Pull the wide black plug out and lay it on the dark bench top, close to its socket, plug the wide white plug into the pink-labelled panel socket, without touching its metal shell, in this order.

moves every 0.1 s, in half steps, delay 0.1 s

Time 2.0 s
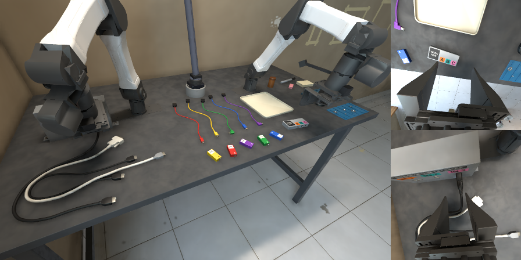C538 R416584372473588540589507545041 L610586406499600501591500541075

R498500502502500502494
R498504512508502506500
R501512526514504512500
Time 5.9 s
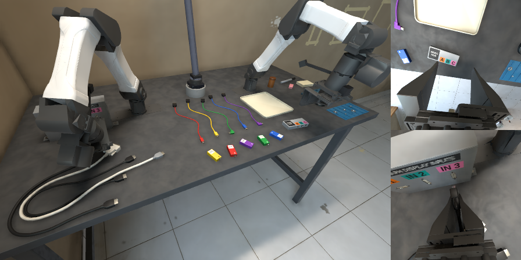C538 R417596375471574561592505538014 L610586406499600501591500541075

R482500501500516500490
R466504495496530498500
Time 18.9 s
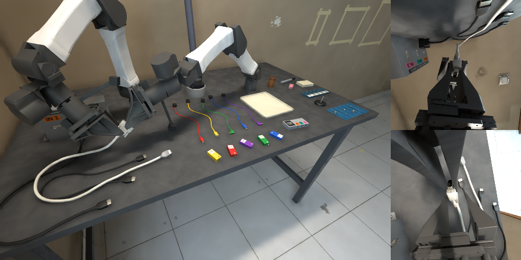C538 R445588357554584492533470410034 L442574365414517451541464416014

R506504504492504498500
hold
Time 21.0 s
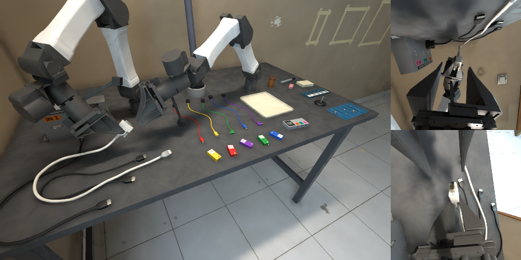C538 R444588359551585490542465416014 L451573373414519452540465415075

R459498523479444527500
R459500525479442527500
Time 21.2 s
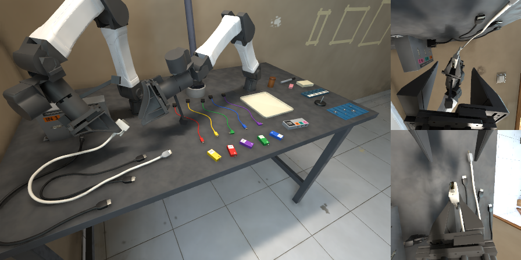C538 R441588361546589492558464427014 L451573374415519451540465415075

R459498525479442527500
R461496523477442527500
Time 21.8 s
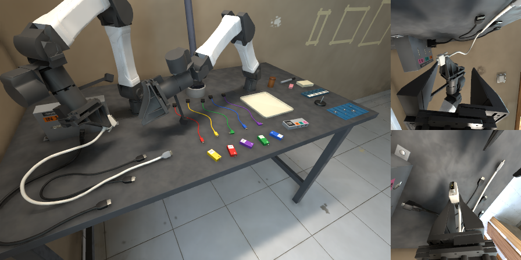C538 R430588366526596493593473474014 L451573374415519452540465415075

R461510525479442527500
R461514525477440527500
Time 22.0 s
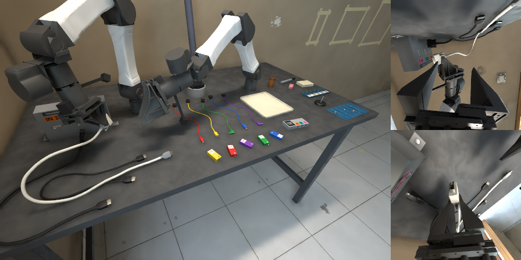C538 R426589369519598490598480492014 L451573374415519452540465415075

R463522523477440529500
R465532523477440529500
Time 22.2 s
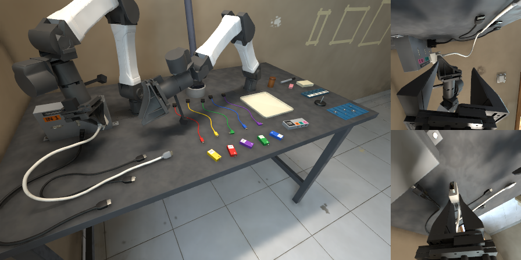C538 R424590370515598488599486505014 L451573374415519452540465415075

R471532519483452523500
hold
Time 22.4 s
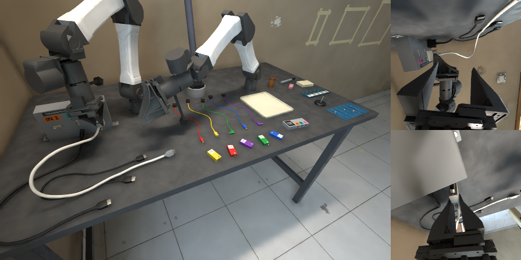C538 R421593372509598483597495524014 L451573374415519452540465415075

R490508504496488506500
hold
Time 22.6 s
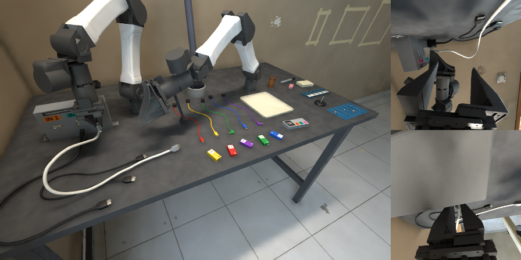C538 R419595374506598480594501534014 L451573374415519452540465415075

hold
hold
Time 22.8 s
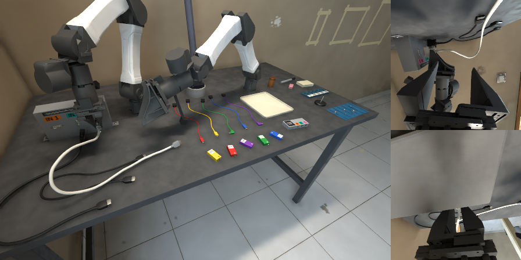C538 R419595373506598480593502536014 L451573374415519452540465415075

R492502508500498500500
R486504514
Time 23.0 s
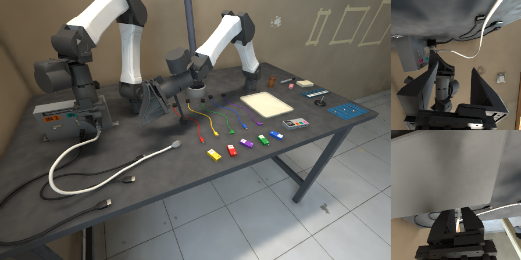C538 R419595373506598480593502536014 L451573374415519452540465415075

R486504516500496500500
R488502514
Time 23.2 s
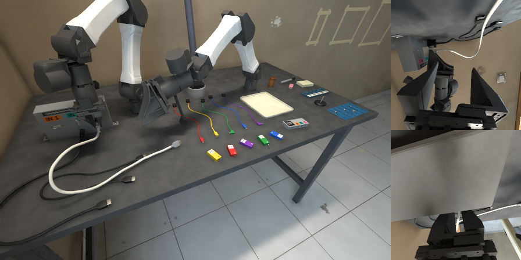C538 R417596375506598480593501536014 L451573374415519452540465415075

R494502510
hold
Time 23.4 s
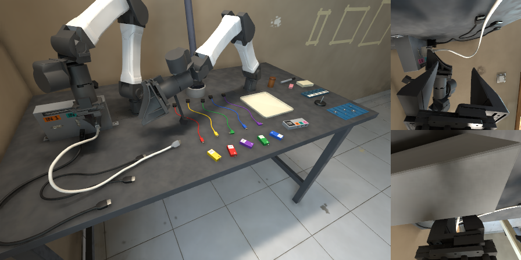C538 R416596376506598480593502537014 L451573374415519452540465415075

L500490506
hold
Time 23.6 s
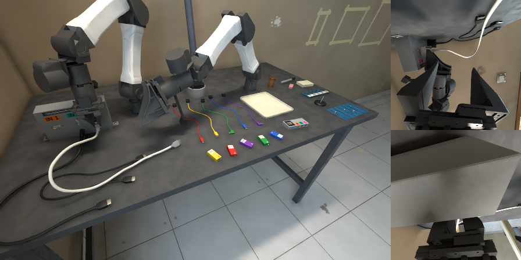C538 R416596376506598480593502537014 L451573374415519452540465415075

hold
L496492504
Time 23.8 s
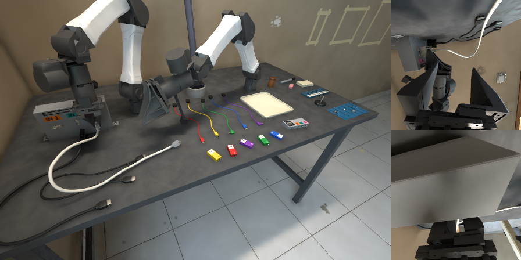C538 R416596376506598481593502537014 L452573374415519452540465415075

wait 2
R500500506502500498500
R500500510504500496500
R501500518508500498500
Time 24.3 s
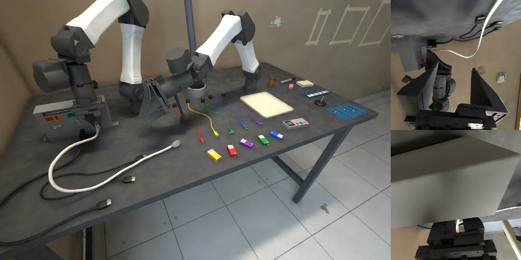C538 R416596376506598481593501537014 L452573374415519452540465415075

R499500524510500500500
R497500538516500500500
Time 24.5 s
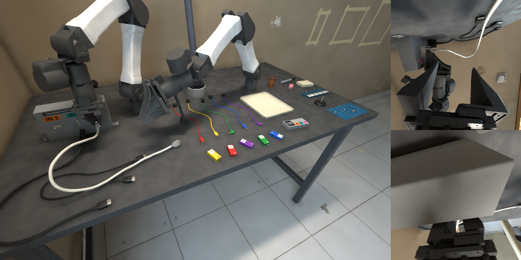C538 R416596377507598481593500536014 L452573374415519452540465415075

R497502546520502501500
R497502546520502501500
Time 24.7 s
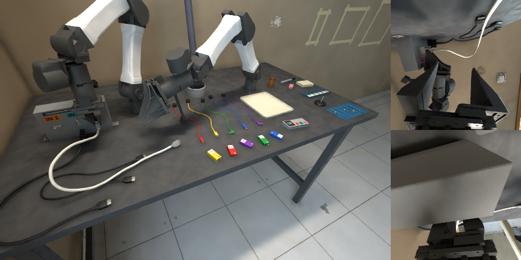C538 R416596378507598483593500537014 L452573374415519452540465415075

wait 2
R498494574534502503500
R497486606550500506500
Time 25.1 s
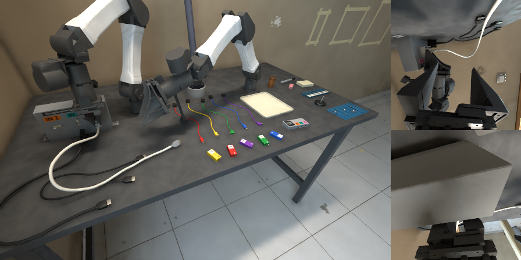C538 R416596378507598483593500537014 L452573374415519452540465415075

R496480636564500508500
R495474666578502510500
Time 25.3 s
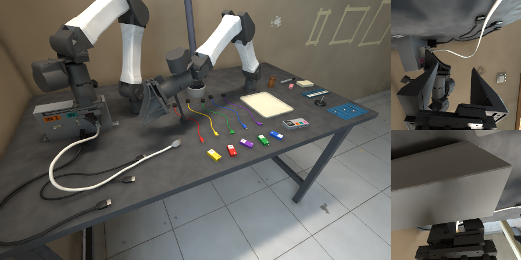C538 R416596379507598484593499537014 L452573374415519452540465415075

R496466696592502511500
R495456726608502513500
R496450758623500516500
R495442782635500516500
R495440786639500516500
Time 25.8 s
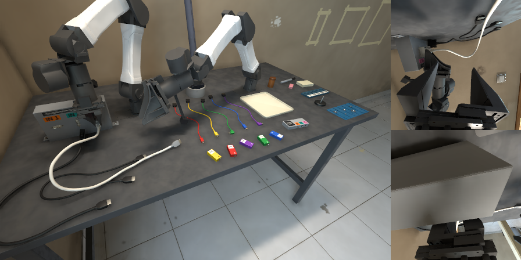C538 R416596380507599485593499537014 L452573374415519452540465415075

R497440784637500516500
hold
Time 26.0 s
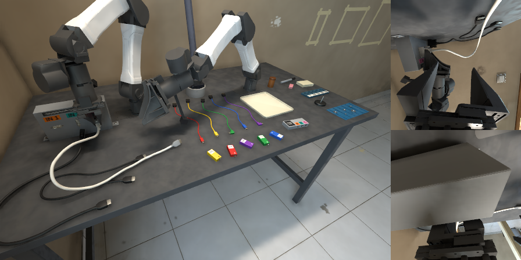C538 R415596380506599486593499537014 L452573374415519452540465415075

hold
hold
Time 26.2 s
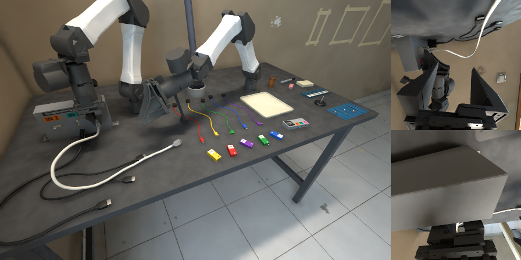C538 R415596381505599486593500537014 L452573374415519452540465415075

R501434786640500514500
R501432788
R500436762628498512500
R501444728612498511500
R500450696598498509500
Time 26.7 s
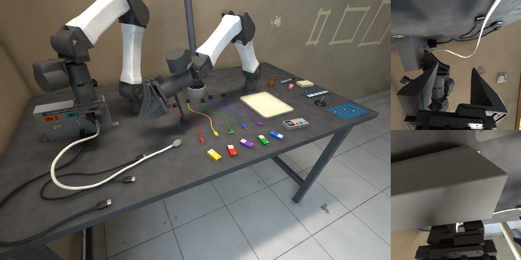C538 R415596381506599486593500537014 L452573374415519452540465415075

R501456662582498510500
R500464630564500508500
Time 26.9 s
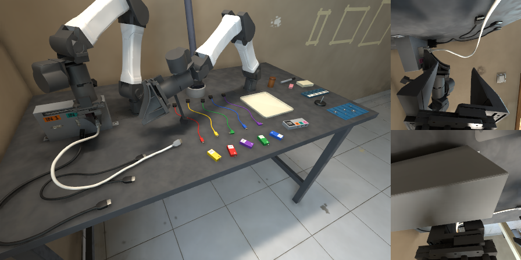C538 R415596380507599487593499537014 L452573374415519452540465415075

R499470596548500507500
R500478564532500505500
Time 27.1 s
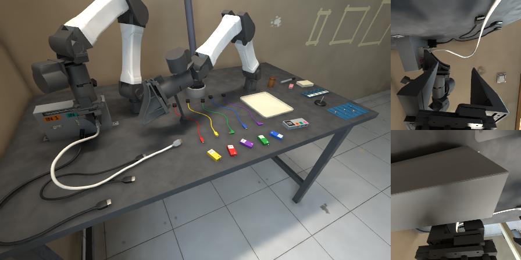C538 R415596380507599487593498538014 L452573374415519452540465415075

R499484532514500506500
R498490500498500504500
R497496472486502502500
R497496468484502500500
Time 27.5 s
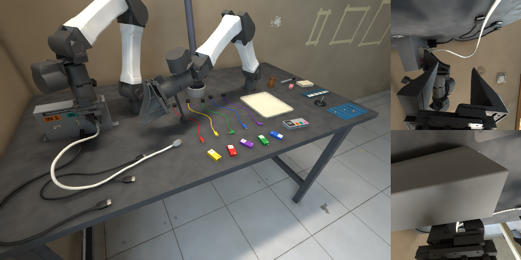C538 R416596379507599486592499538014 L452573374415519452540465415075

R497496470484500502500
hold
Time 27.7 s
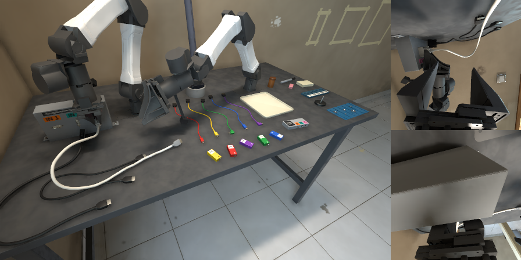C538 R416596379507599485593499538014 L452573374415519452540465415075

hold
R498498484494500500500 L510484510
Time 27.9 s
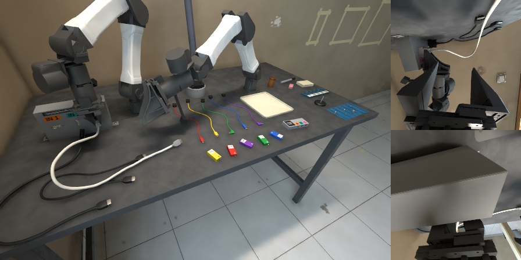C538 R416596379507599485592500538014 L452573374415519452540465415075

R500500494498500500527 L525478517
R500500496500500500500 L533474527
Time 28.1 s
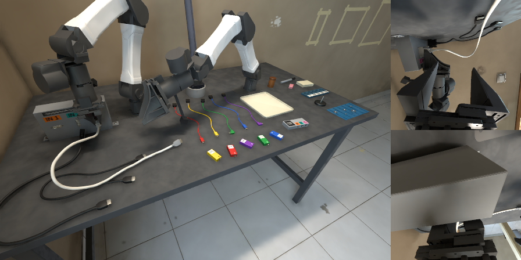C538 R416596379507599485593500538014 L452573374415519451540465415075

R502494496 L537474527
R504466492 L541476525
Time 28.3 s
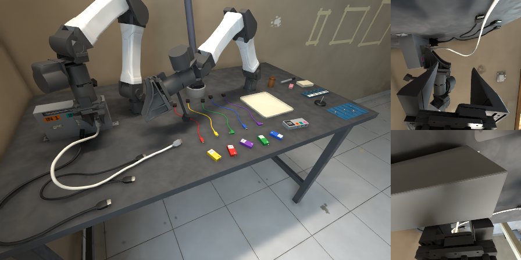C538 R416596379507599485593500538041 L455571376414519452540465415075

R508436486 L543476521
R511414472 L543476521
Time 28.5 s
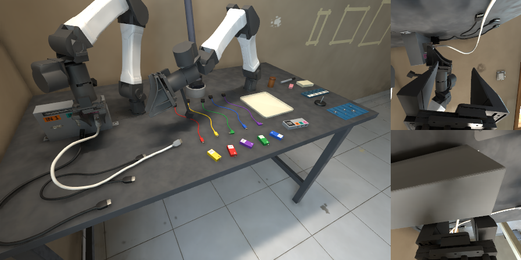C538 R416595379507599485593499538041 L458569379414519452540465415075

R515410460 L541474523
R520418449 L541474523
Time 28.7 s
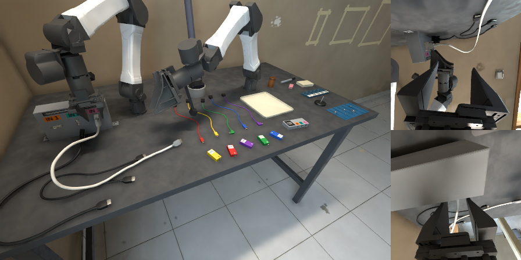C538 R417586375507599484593500538041 L462567381415519452540466415075

R522428445 L539474521
R517452459 L526480513
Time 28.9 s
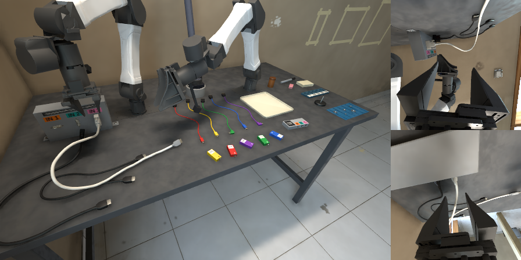C538 R418580372507599484593500538041 L465566383415519452540466415075

R509474478
hold
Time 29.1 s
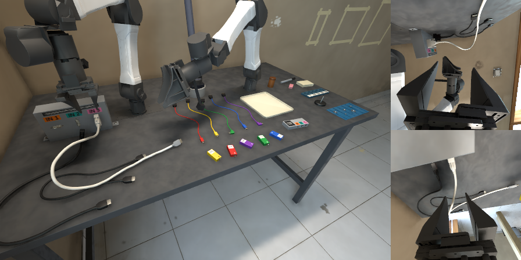C538 R420575368507599484593500538041 L468564384415519452540466415075

hold
hold
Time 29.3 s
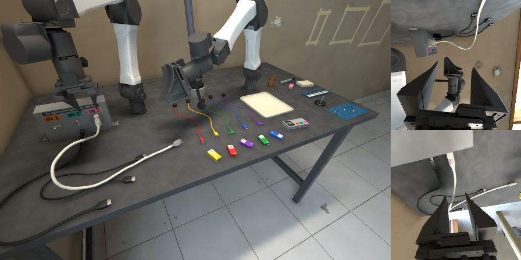C538 R420574367507599485593499538041 L468564384415519452541466415075

hold
hold
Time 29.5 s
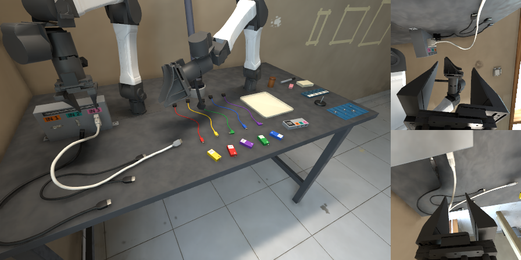C538 R420574367507599484593499538041 L468564384415519452541466415075

hold
hold
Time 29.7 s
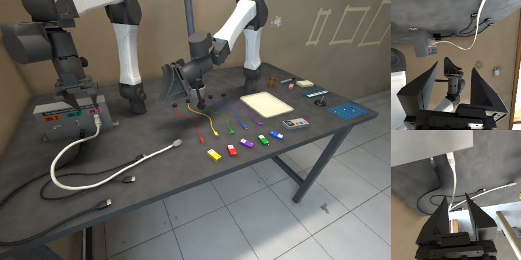C538 R420574367507599484593499538041 L468564384415519452541466415075

hold
hold
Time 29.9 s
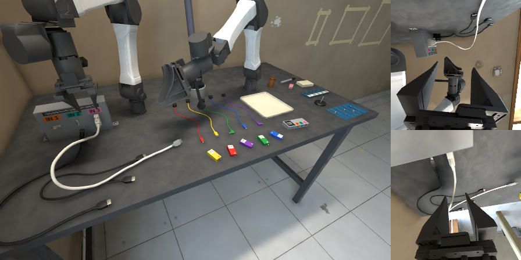C538 R420574367507599484593499538041 L468564384415519452541466415075

hold
hold
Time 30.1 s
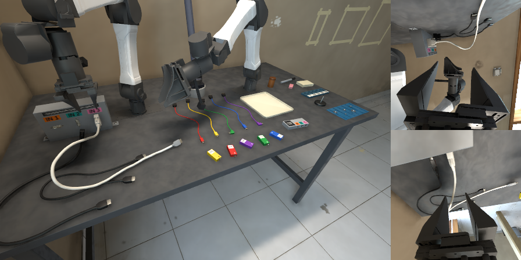C538 R420574367507599484593499538041 L468564384415519452541466415075

done
